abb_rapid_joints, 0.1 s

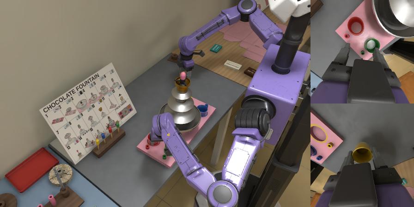R joints 113 36 53 99 -52 -77 21, 512 -169 97, 0 0 -100, 81 -59 0, 56. L joints 152 106 24 131 -69 -92 3, 395 309 111, 18 -28 -94, -84 -54 0, 72. Torso joints 743. Base. Camera 31 993 1116, 36 -61 -71, -87 -50 0
T_ROB_R: MoveAbsJ [112.9,36.1,52.9,99.0,-52.3,-77.2,21.1], vmax, fine, tool0;
T_ROB_R: g_MoveTo 55.6;
T_ROB_L: MoveAbsJ [151.6,105.9,23.6,131.0,-69.0,-91.6,2.8], vmax, fine, tool0;
T_ROB_L: g_MoveTo 71.7;
Set_torso [742.6];
Set_base [0.0,0.0,0.0];

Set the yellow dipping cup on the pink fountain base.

T_ROB_R: MoveAbsJ [113.6,30.2,56.1,104.2,-52.3,-77.2,20.6], vmax, fine, tool0;
T_ROB_R: g_MoveTo 45.6;
T_ROB_L: MoveAbsJ [151.9,99.1,28.5,122.7,-63.1,-90.4,6.0], vmax, fine, tool0;
